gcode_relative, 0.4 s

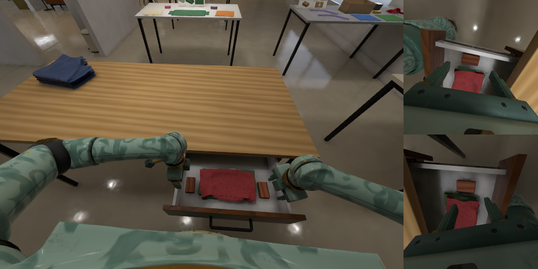R 320 -265 849, 11 -1 -99, -94 -31 -10, 61. L 342 110 857, 2 -1 -100, 100 1 2, 91. Base. Camera 122 6 1420, 60 5 -80, 8 -100 0

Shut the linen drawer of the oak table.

T1 G91 G1 X-14.1 Y4.1 Z2.8 A-5.5 B-4.5 C12.3 S52.9
T2 G91 G1 X-4.1 Y15.1 Z6.7 A-0.1 B-0.8 C0.0 S90.9
